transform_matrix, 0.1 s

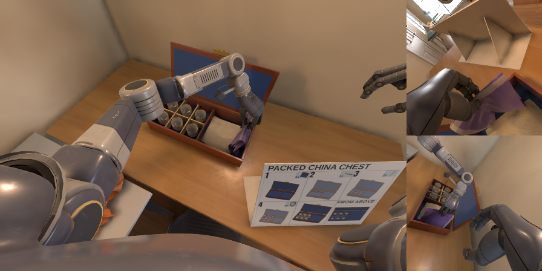R 428 -361 1198, 15 21 -97, 55 79 26, 42, tips 15 18 125, 24 75 125, 6 75 125, -10 40 66, -21 39 60. L 502 -108 949, -2 -4 -100, 48 88 -4, 0, tips 17 -43 122, 24 -59 126, 4 -56 125, -10 -43 56, -22 -42 51. Base. Head 9 59. Camera 102 9 1477, 51 8 -86, 16 -99 0
right matrix: -0.819 0.554 0.150 0.428 0.574 0.791 0.211 -0.361 -0.001 0.259 -0.966 1.198; gripper: 0.042; thumb: 0.015 0.018 0.125; index: 0.024 0.075 0.125; middle: 0.006 0.075 0.125; ring: -0.010 0.040 0.066; little: -0.021 0.039 0.060
left matrix: -0.878 0.478 -0.018 0.502 0.478 0.878 -0.039 -0.108 -0.003 -0.042 -0.999 0.949; gripper: 0.000; thumb: 0.017 -0.043 0.122; index: 0.024 -0.059 0.126; middle: 0.004 -0.056 0.125; ring: -0.010 -0.043 0.056; little: -0.022 -0.042 0.051
base: 0.000 0.000 0.000
head: 0.157 1.024

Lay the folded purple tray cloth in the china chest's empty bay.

right thumb: 0.015 0.019 0.125
left matrix: -0.878 0.477 -0.026 0.504 0.478 0.877 -0.048 -0.099 0.000 -0.054 -0.999 0.936; thumb: 0.019 -0.066 0.111; index: 0.021 -0.042 0.119; middle: 0.005 -0.043 0.118; ring: -0.011 -0.044 0.055; little: -0.021 -0.041 0.051
